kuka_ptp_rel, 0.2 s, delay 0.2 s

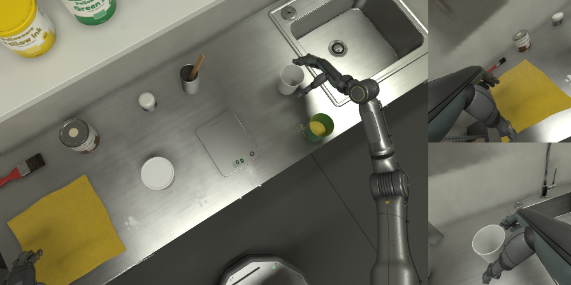R joints 40 51 59 71 -56 30, 836 -559 93, 37 65 -67, 87 -50 0, 114, tips 18 -13 147, 25 124 148, 5 125 149, -15 125 145, -33 123 122. L joints 44 57 97 54 -100 18, 689 495 203, 0 0 -100, -100 0 0, 114, tips 18 13 147, 25 -124 148, 5 -124 149, -15 -125 145, -33 -123 122. Torso joints 711. Camera 555 -11 1267, 20 -12 -97, -53 -85 0

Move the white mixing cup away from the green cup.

R: PTP_REL {A1 0.00, A2 -0.61, A3 -0.20, A4 -0.47, A5 0.36, A6 -0.09}
